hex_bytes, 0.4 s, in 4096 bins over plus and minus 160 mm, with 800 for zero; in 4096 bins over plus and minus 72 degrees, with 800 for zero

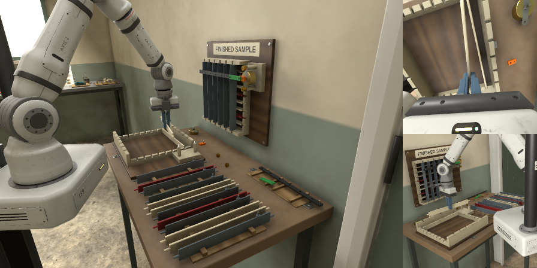R -158 324 1003, 0 100 0, 95 0 31, 4. Base. Camera 423, -1 34 94, 100 3 0

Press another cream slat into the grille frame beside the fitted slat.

9D581A9B57FF7FE710FF0800800800
